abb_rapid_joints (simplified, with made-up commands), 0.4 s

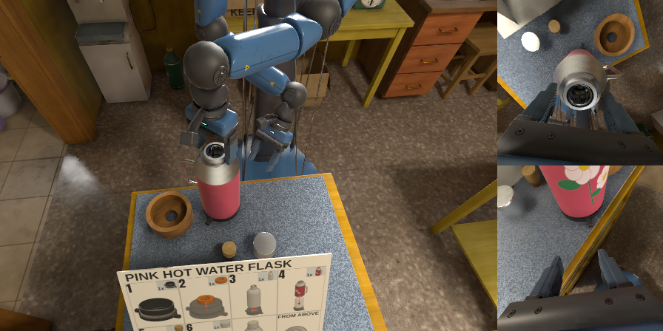R joints -44 -14 97 -37 -84 -86, 361 -129 78, 42 -42 -80, -72 -70 0, 59. L joints -51 47 55 0 -102 -167, 461 -260 282, 0 0 -100, -62 -78 0, 75. Torso joints 810. Base. Camera 873 -241 797, -57 8 -82, 11 99 2
T_ROB_R: MoveAbsJ [-44.0,-13.6,96.6,-36.7,-84.2,-85.7], v10, fine, tool0;
T_ROB_R: g_MoveTo 58.8;
T_ROB_L: MoveAbsJ [-51.2,47.1,55.1,0.3,-102.0,-167.3], v10, fine, tool0;
T_ROB_L: g_MoveTo 74.9;
Set_torso [810.2];
Set_base [0.0,0.0,0.0];

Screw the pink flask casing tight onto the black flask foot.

T_ROB_L: MoveAbsJ [-51.2,47.1,55.2,0.2,-102.0,-137.7], v10, fine, tool0;
Set_base [0.0,-0.2,0.0];
